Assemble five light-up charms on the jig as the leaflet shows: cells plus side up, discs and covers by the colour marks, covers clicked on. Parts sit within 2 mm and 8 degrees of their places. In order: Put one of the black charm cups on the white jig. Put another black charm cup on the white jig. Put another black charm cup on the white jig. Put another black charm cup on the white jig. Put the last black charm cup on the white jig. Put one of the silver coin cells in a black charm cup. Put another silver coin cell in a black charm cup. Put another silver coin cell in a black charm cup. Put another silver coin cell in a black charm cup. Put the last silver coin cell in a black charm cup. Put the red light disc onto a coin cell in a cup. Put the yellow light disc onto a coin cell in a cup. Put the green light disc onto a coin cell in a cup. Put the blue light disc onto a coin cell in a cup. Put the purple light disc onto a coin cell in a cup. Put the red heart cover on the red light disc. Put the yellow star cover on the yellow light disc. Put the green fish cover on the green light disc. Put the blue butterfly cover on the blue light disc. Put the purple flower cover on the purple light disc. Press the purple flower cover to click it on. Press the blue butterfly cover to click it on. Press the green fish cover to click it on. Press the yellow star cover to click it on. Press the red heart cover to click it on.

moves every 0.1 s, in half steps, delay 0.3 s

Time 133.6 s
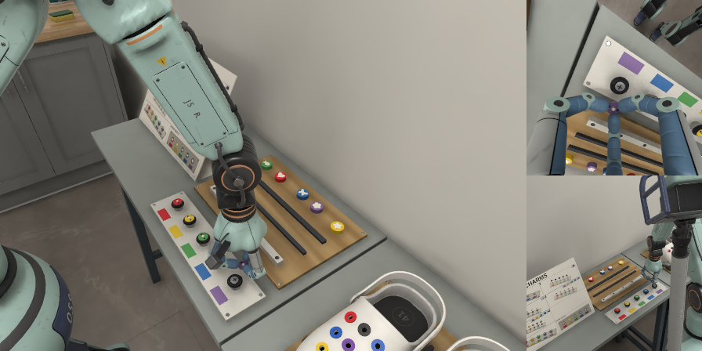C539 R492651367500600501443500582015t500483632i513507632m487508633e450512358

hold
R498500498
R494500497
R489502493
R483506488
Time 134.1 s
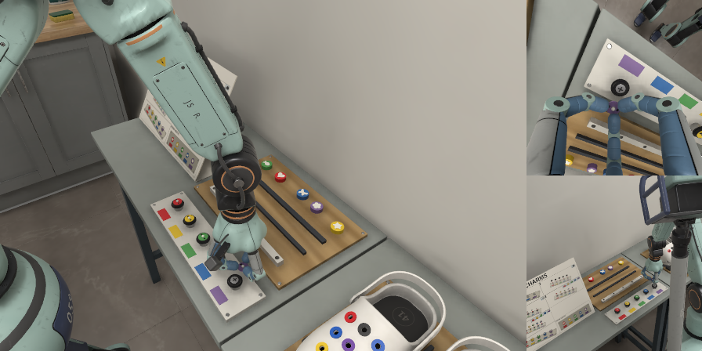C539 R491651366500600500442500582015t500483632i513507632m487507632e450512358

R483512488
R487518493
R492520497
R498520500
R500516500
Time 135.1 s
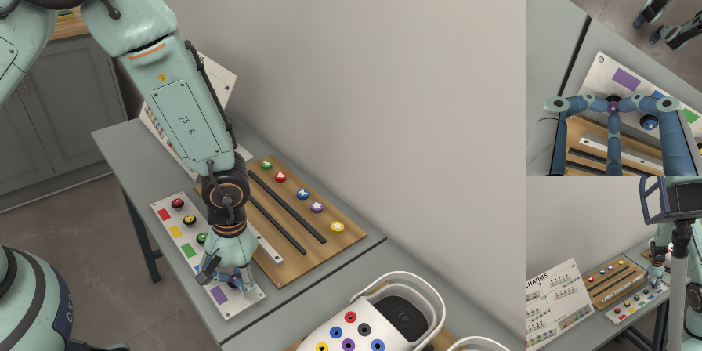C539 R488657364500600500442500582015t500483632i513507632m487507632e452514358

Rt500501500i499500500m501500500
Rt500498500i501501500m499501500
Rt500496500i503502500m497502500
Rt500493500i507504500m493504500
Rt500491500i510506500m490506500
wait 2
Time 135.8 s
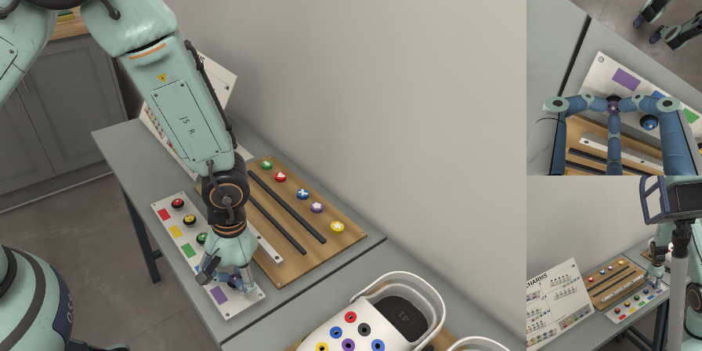C539 R488657364500600500443500582018t500481632i514507633m486508632e452514358

hold
Ri501501500
hold
hold
hold
R500498500
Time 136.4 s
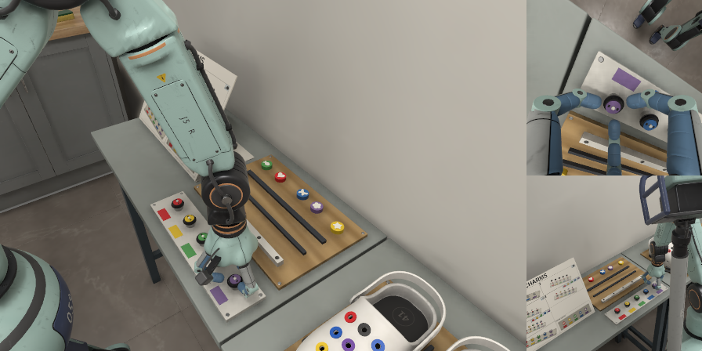C539 R488657364500600500443500582040t500472632i524514633m476514633e452514358

R500494500
R500486500
R500478502
R503476506
R506478519500502500500
R514486543500508500500
R522494566500510500500
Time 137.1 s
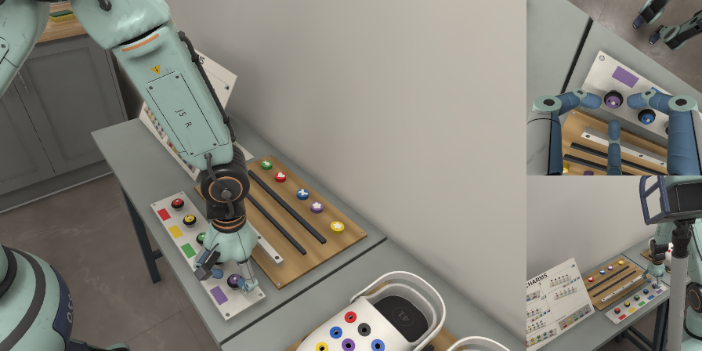C539 R488654364500600500443500582040t500472632i524514633m476514633e450513357

R528498587500512500500
R531500597500514500500
R531500597500516500500
R531500597500516500500
R531500597502516500500
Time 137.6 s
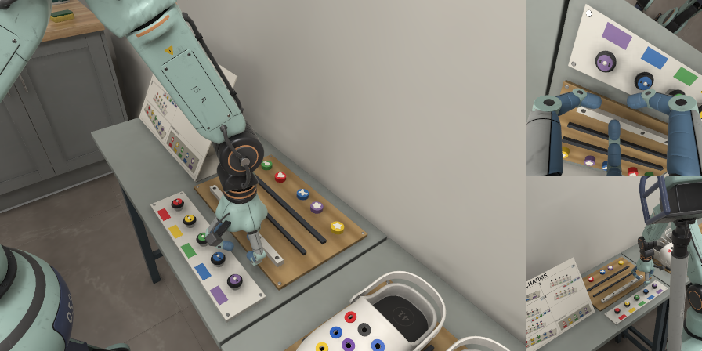C539 R494651383500600500451500587040t500472632i524514633m476514633e449514366

R531500597502514500500
R531500597502514500500
R531502595500514498500
R531502597500514498500
R531502599502516500500
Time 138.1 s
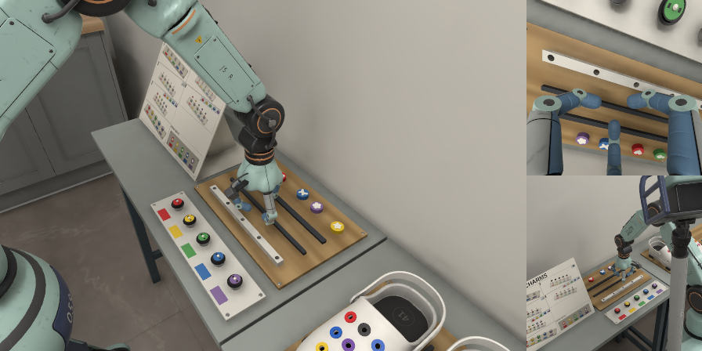C539 R501651408500600500463500593040t500472632i524514633m476514633e451521376

R531504597502516500500
R531508595502514498500
R526508585502512498500
R520508568500510500500
R514504542500506500500
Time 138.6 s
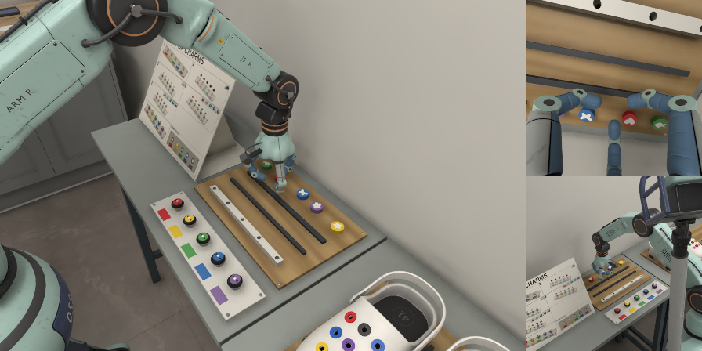C539 R509652434500600500476500597040t500472632i524514633m476514633e454535389

R508502521502504498500
R503500506
hold
hold
R500506500
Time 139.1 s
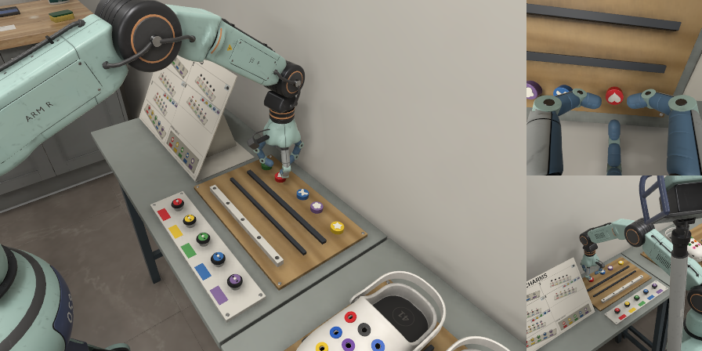C539 R513653447500600500483500599040t500472632i524514633m476514633e456547397

R500512500
R500522500
R500530500
R500532500
R500528500
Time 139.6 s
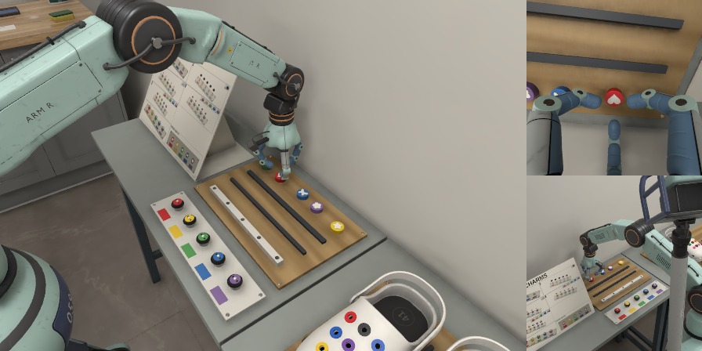C539 R513656447501600501483500599040t500472632i524514633m476514633e456549397

R500520500
R500510500
hold
R500502498
hold
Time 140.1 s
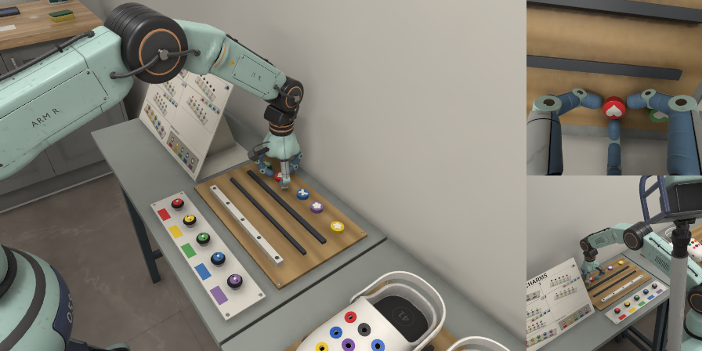C539 R513662447500600501483500599040t500472632i524514633m476514633e457553398

R500500500
Rt500505501i496498500m504497500
hold
Rt500505500i496498500m504498500
Rt500503500i496497500m505498500
Rt500503500i496497500m504498500
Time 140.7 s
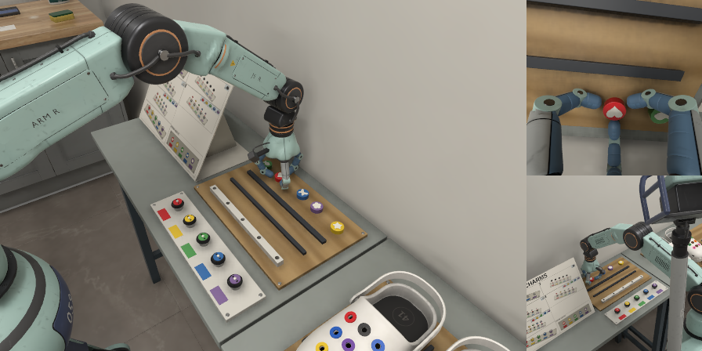C539 R513662447501600501483500599038t500473632i524513633m477514633e457553398

Rt500499500i499500500m501500500
Rt500500498i497499498m502499498
hold
Rt500501499
R500496500i498499499m502499499
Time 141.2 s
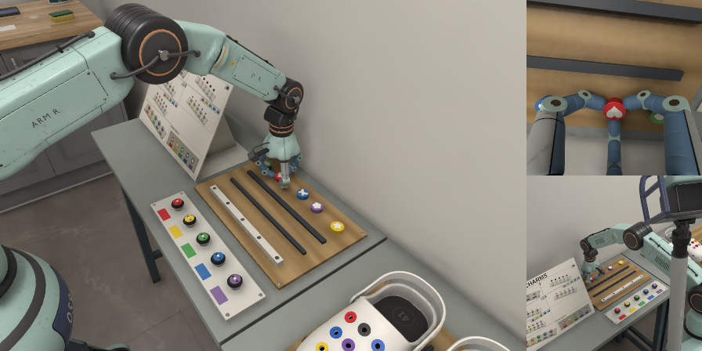C539 R513662447501600501483500599029t500477633i519511633m481511633e457553398

R500490500
R500476500
R500464500
R494458497
R484462495
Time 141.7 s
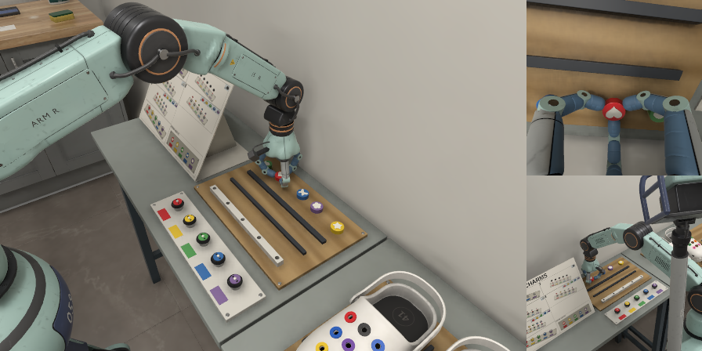C539 R513661447501600501483500599028t500477632i519511632m481511632e457551398

R463472487
R440484476500502502500
R421494466
R407498463498502500500
R403498463498502500500
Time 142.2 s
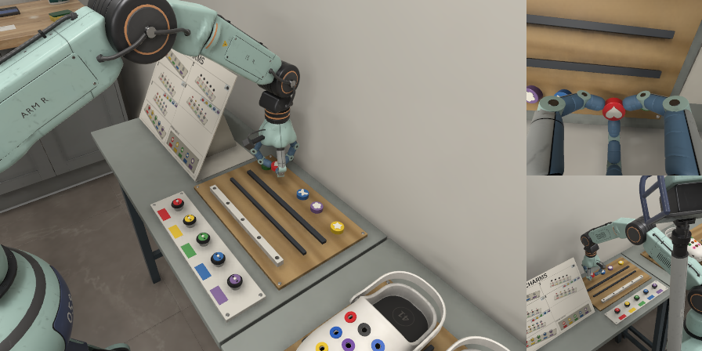C539 R509652446501600501483499599028t500477632i519511632m481511632e454542396

R403500463500504500500m502498499
R403500461
R405500461500502502500
R405502463498502502500i498498499m502499499
R407502463498502502500
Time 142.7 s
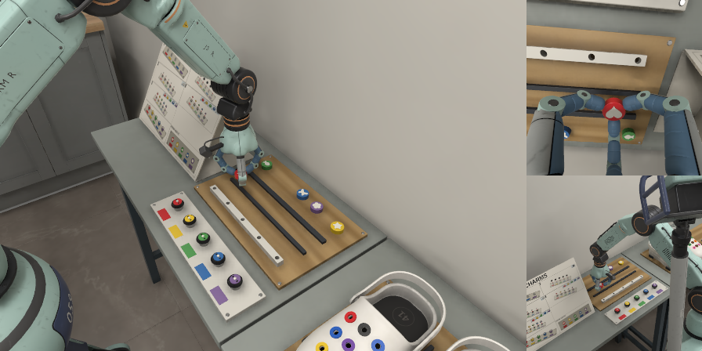C539 R485651436501600501486499599028t500477632i519511632m481510632e443524392

R415502466500502502500
R428502471500502502500i498499499
R456502482
R477502490
hold
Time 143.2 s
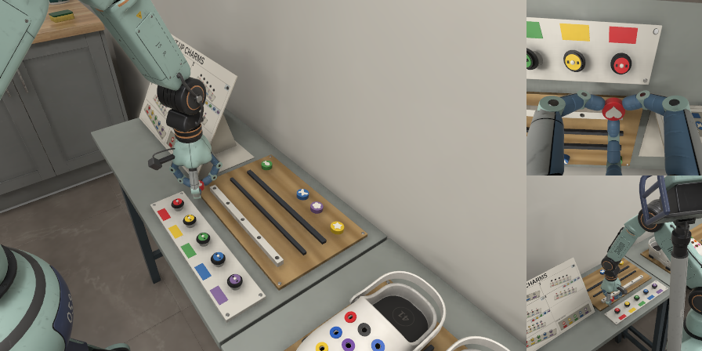C539 R459651426501600501488499599028t500477632i519510632m481510632e433514388

hold
hold
R500500500
hold
R492504495500502500500
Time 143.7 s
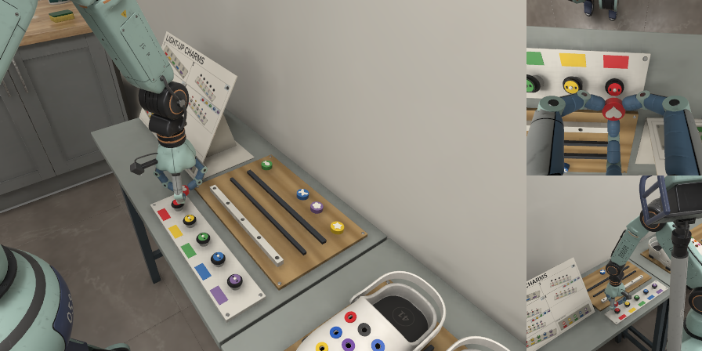C539 R453652423500600501488500599028t500477632i519510632m481510632e431512388

R487508491500506500500
R483514488500506500500
R483522490500504500500
R490524495
R496522498
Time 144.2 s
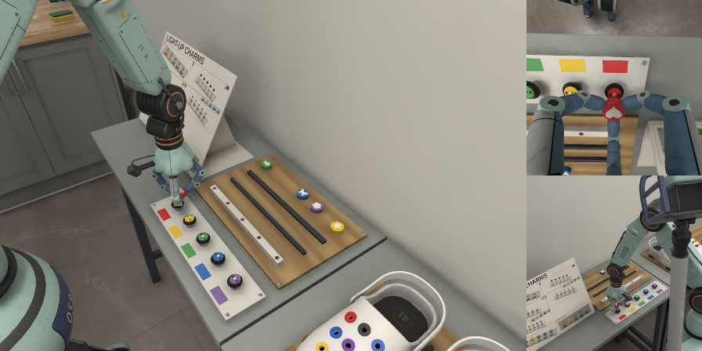C539 R451653421500600500491500600028t500477632i519510632m481510632e430512388

R500514498
R500508500
hold
hold
hold
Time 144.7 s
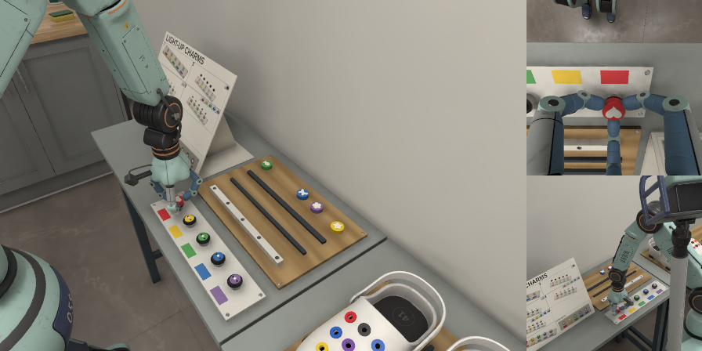C539 R449658420500600500492500600028t500477632i519510632m481510632e432514391

Ri499499500m501500500
Rt500499500i499500500m501500500
Rt500498500i502501500m498501500
Rt500496500i504502500m496502500
Rt500496500i504502500m496502500
Ri504502500m496502500
Ri502502500m498502500
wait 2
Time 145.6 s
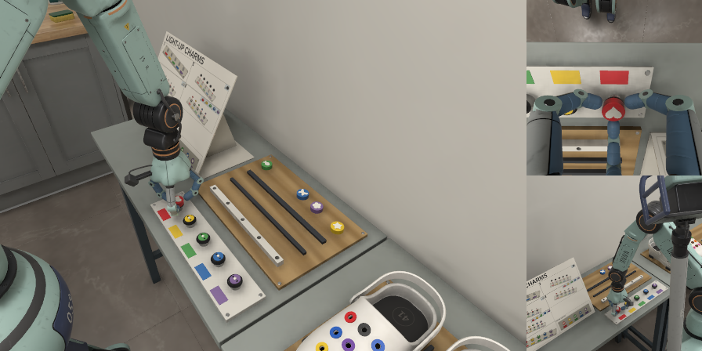C539 R449658420500600500492500600037t500473632i523512632m477512632e432515391

R500496500
R500488500
R500480500
R504474498
R510472497
R529478493
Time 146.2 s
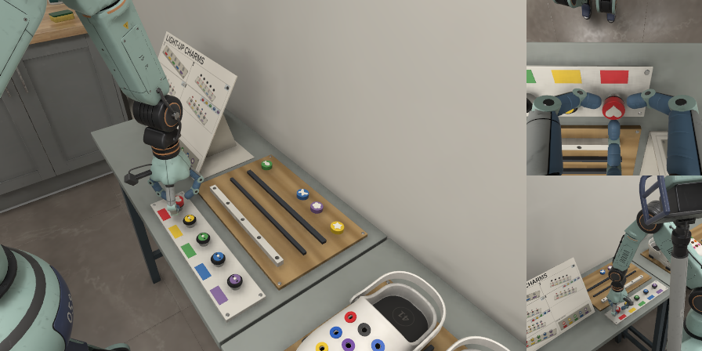C539 R449657420500600500492500600039t500472632i524513633m476513632e431514390

R557486487
R584494484
R602498479
R609500476
R611500474
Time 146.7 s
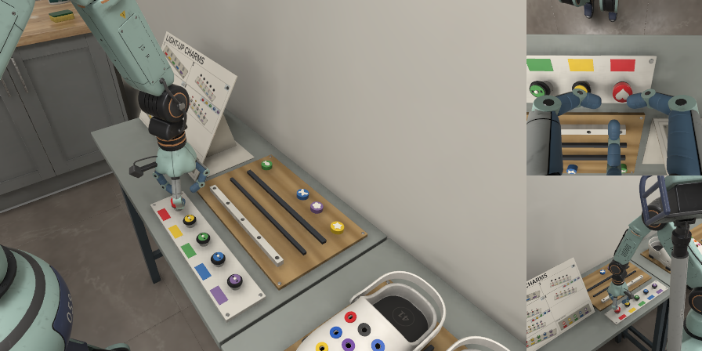C539 R456651419500600501492499600039t500472632i524513633m476513632e432511386

R611502476
R613502476
R611500476
R609500476
R613500474
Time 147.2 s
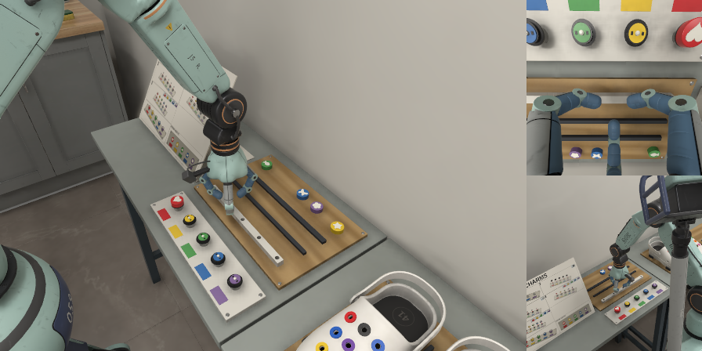C539 R485651413500600500492500600039t500472632i524513633m476513632e445518381

R613502476
R611504476
R611506476
R605508478
R594508481
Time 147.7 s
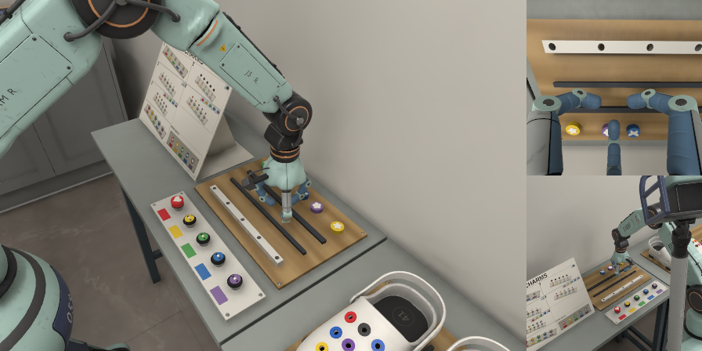C539 R516651406500600500492500600039t500472632i524513632m476513632e458530377

R570506484
R541504490
R518502498
hold
R500500500
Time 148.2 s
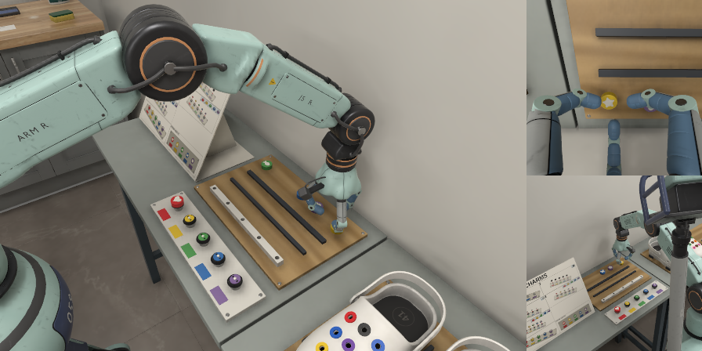C539 R541653401500600500492500600039t500472632i524513632m476513632e470549373

hold
hold
R500504500
R500510500
R500522500
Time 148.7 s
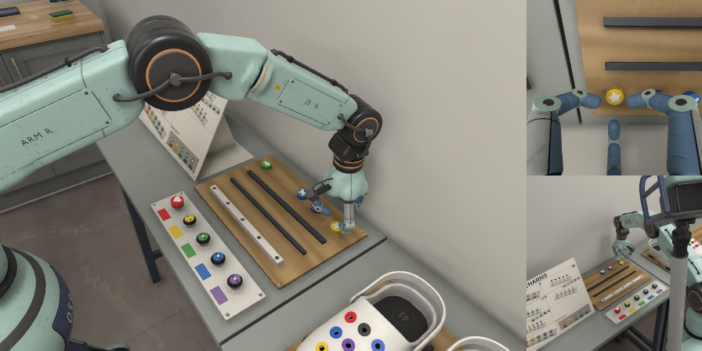C539 R544653401500600500492500600039t500472632i524513632m476513632e471551373

R500530502
R500532502
R500530500
R500522500
R500510500
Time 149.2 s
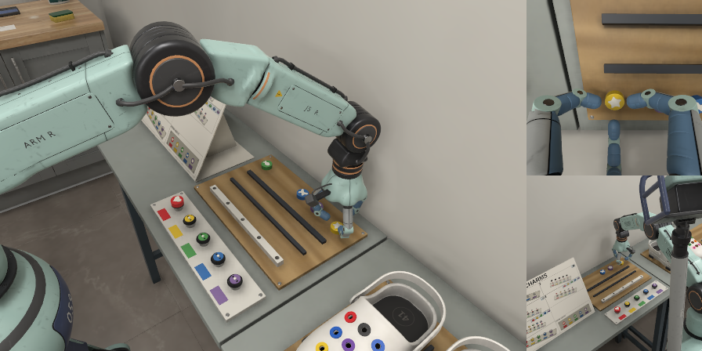C539 R544657401500600500492500600039t500472632i524513632m476513632e472553373

R500504500
hold
hold
hold
Rt500506500i496498500m504498500
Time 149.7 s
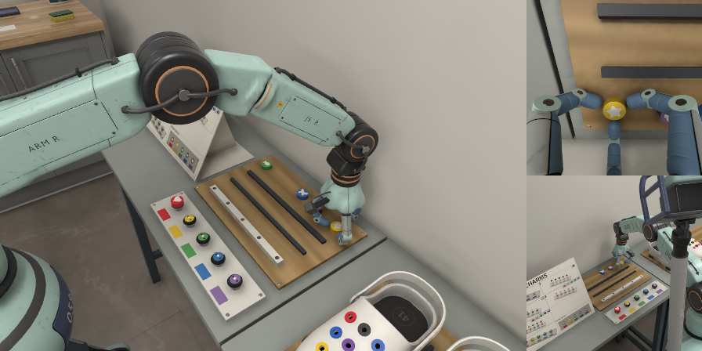C539 R544662401500600500492500600039t500472632i524513632m476513632e472556374

hold
Rt500505500i496498500m504498500
Rt500503500i496498500m504498500
Ri496498500m504498500
Rt500498500i499500500m501500500
Rt500500499i497499498m502499498
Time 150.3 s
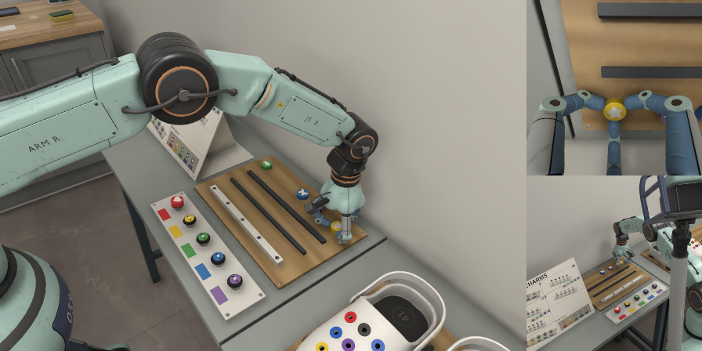C539 R544662401500600500492500600029t500478632i520511633m480511632e472556374

Ri498499498
R500498500t500502499i496498498m503498498
R500494500
R500484500
R500470500i497499499m503499499
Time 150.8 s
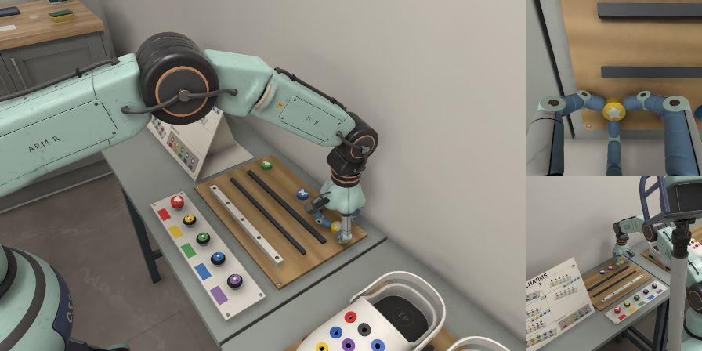C539 R544662401500600500492500600028t500477632i519511632m481511632e472556374

R496460500
R490456501
R470466503500498502500
R443478507500496502500
R417490508500496500500
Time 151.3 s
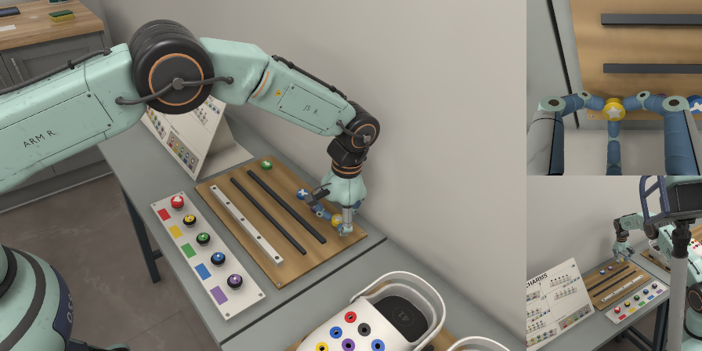C539 R543654401501600500492500600027t500478632i518511632m481510632e471550373

R399496511500496500500
R392498512500496500500
R390498514500496502500
R388500512500496502500
R390500512500494502500
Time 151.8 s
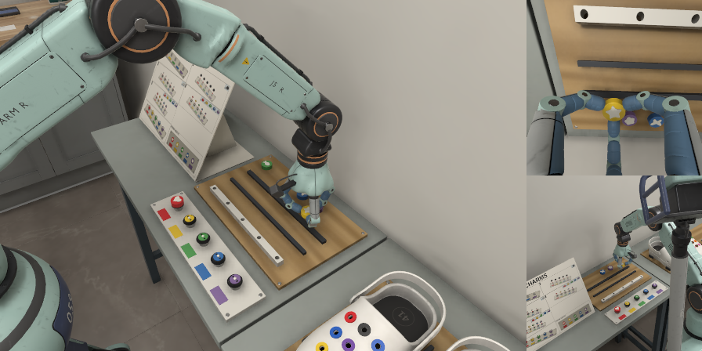C539 R523651403501600500489500599027t500478632i518511632m481510632e463535374

R390500512
R388500512500496502500
R390502512500496502500
R392502512500494502500
R397502510
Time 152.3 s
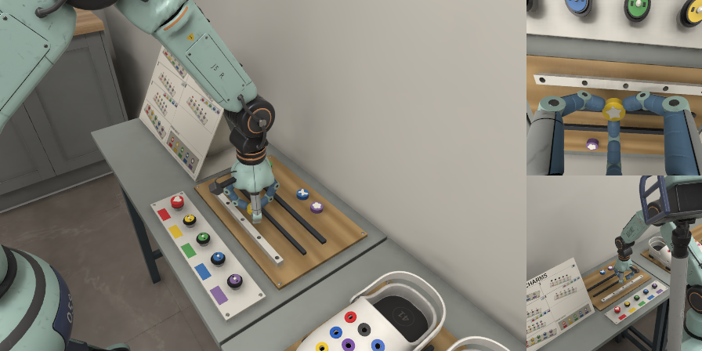C539 R493651406501600501485500599027t500478632i518511632m481510632e450520377

R409502510500496500500
R433502506
R459502504500498502500
R484502502
hold
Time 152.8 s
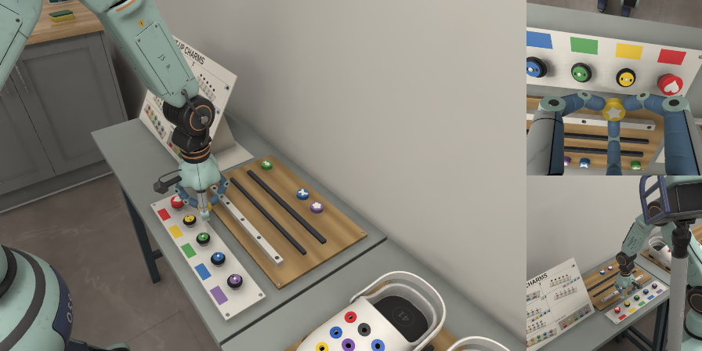C539 R465651408501600501480500598027t500478632i518511632m481510632e436511380

hold
hold
R494502495500498500500
R487506491500494500500
R483516488500492500500i498498499m503500500
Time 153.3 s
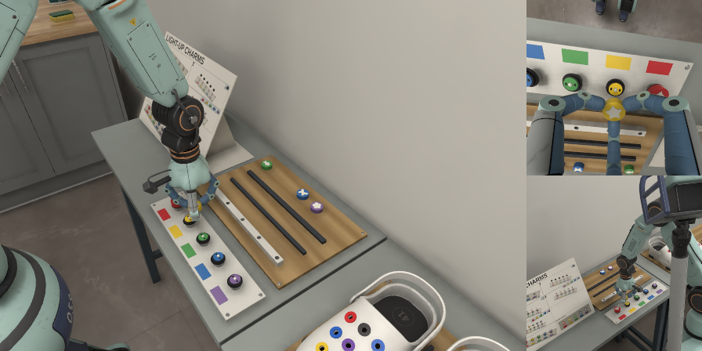C539 R462652409500600501480500598027t500478632i518511632m481510632e436510381

R485522491500494500500
R491524493500496500500
R496522498
R500516500
hold
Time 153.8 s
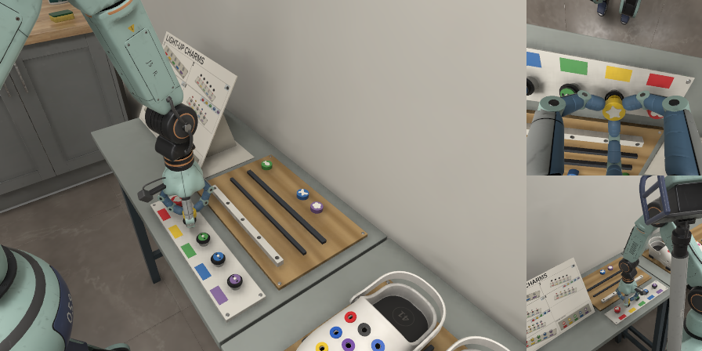C539 R459656406500600501475499597028t500478632i519510632m481511633e437512382

R500502500
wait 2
Ri497500499
Rt500501500i499500500m501500500
Rt500499500i501500500m499501500
Rt500496500i503501500m497502500
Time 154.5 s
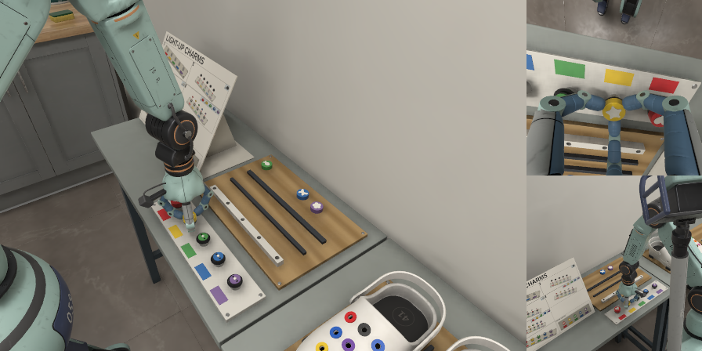C539 R459658406500600501475499597027t500478632i519510632m482511633e438513383

Rt500494500i505502500m495503500
Rt500496500m496502500
Ri503502500
Ri501502500
Rt500500501m499500500
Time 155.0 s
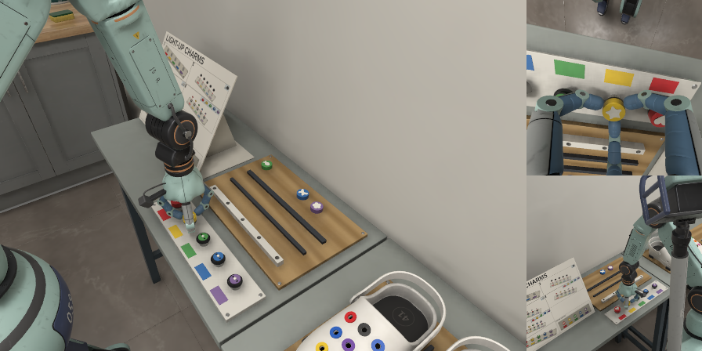C539 R459658406500600501475499597036t500473632i522512633m478513633e438514383

R500498500
R500494500
R500484500
R500476500
R504472504
R511474513
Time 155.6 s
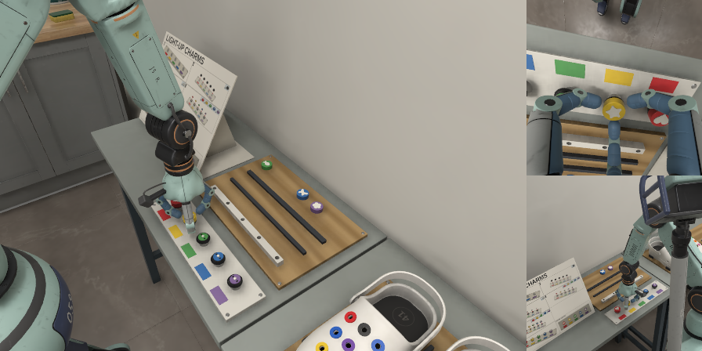C539 R459657406500600501475499597039t500472633i524514633m476514633e438513383

R529482535500502500500
R547492557
R561498574498504500500
R569500583500504500500
R572500587500504500500
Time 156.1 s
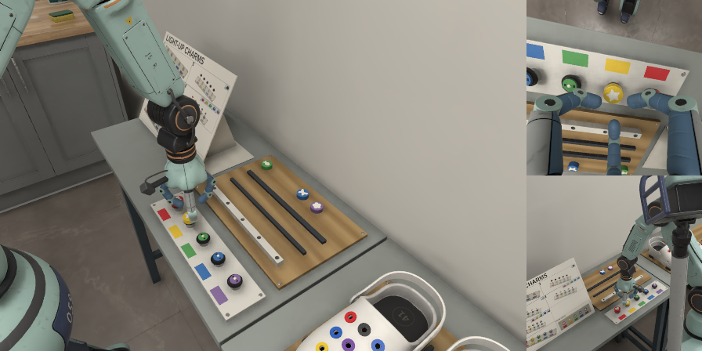C539 R462651410500600501475499597039t500472633i524514633m476514633e435510381

R574500587500504500500
R572502585502504498500
R574502587502504498500
R574504587
R571508583502504498500
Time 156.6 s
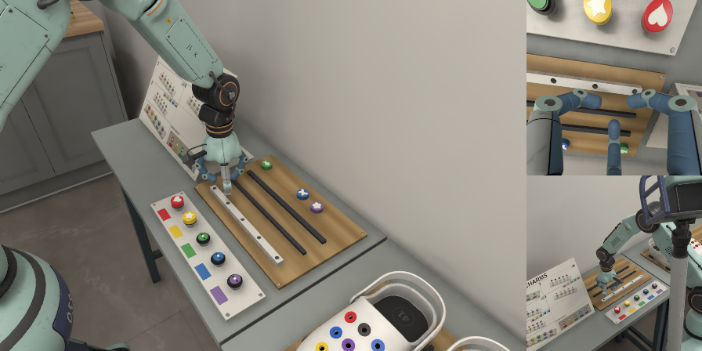C539 R482651434500600499479501598039t500472633i524514633m476514633e443525392

R563508576502504498500
R554508565
R538506544502502498500
R520502522
hold
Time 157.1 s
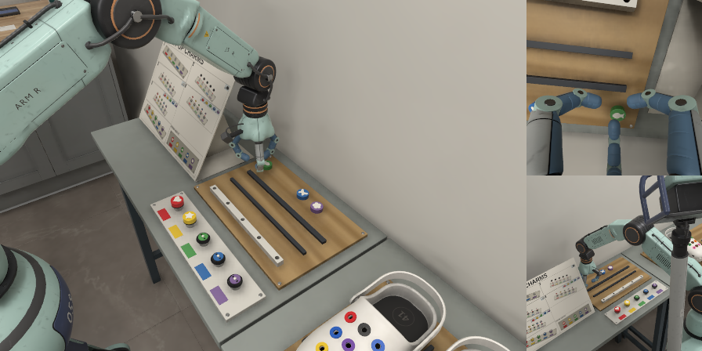C539 R498652455500600500482500598039t500472633i524514633m476514633e449542401

R502500502500500500500
hold
hold
hold
hold
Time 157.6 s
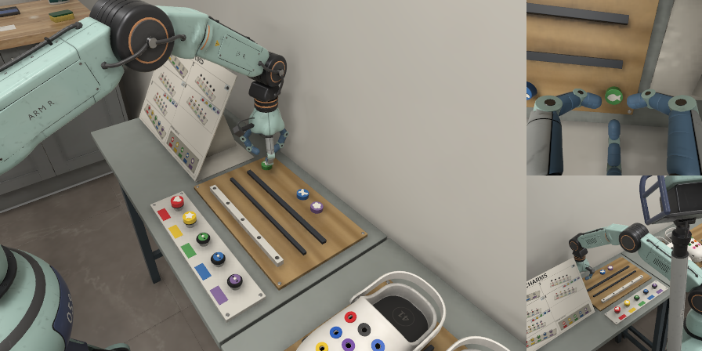C539 R504653461500600500483500599039t500472633i524514633m476514633e451551404

R500504500
R500512498
R500522498
R500530500
R500532500
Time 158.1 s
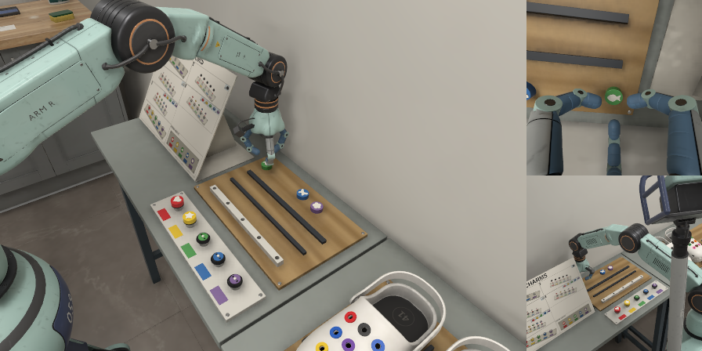C539 R504654461500600500483500599039t500472633i524514633m476514633e451551404

R500530500
R500520500
R500512500
hold
hold
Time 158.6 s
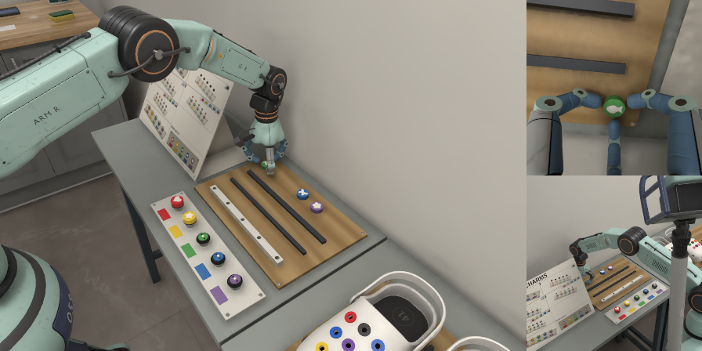C539 R504661461500600500483500599039t500472633i524514633m476514633e452555405

hold
Rt500505500i495497500m505497500
hold
Rt500505500m505497500
Rt500503500i495497500m505497500
Rt500503500i495497500m505497500
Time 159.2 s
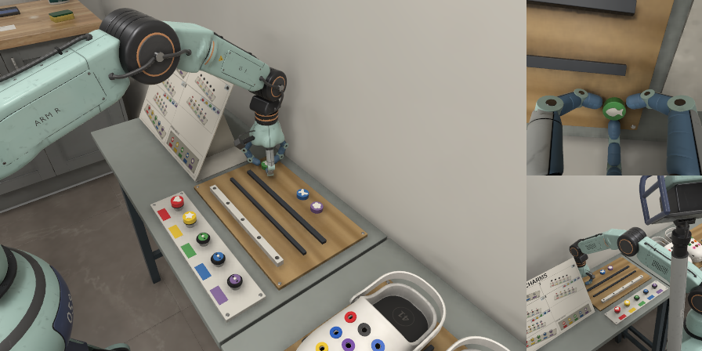C539 R504662461500600500483500599035t500475633i522513633m478513633e452556405

Rt500499499i498499498m502499498
Rt500500498i498499497m503499497
hold
R500498500i498499499m502499499
R500494500
